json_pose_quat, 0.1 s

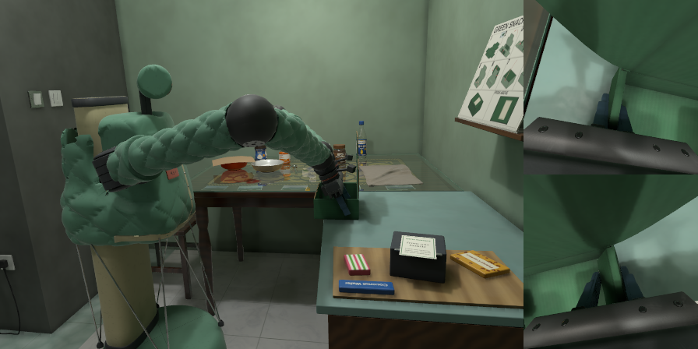R 779 13 33, 43 0 -90, -4 -100 -2, 36. L 786 225 21, 48 -1 -88, -3 -100 -1, 9. Base. Camera 754 -1243 463, -21 95 -23, 98 20 -6
{"right": {"position": [0.779, 0.013, 0.033], "rotation": [0.006, -0.976, 0.023, -0.218], "gripper": 0.036}, "left": {"position": [0.786, 0.225, 0.021], "rotation": [0.001, 0.969, -0.015, 0.247], "gripper": 0.009}, "base": [0.000, 0.000, 0.000]}

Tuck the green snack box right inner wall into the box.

{"right": {"position": [0.779, 0.006, 0.027], "rotation": [-0.008, -0.969, 0.020, -0.247], "gripper": 0.018}, "left": {"position": [0.787, 0.225, 0.018], "rotation": [0.003, 0.966, -0.017, 0.258], "gripper": 0.000}}
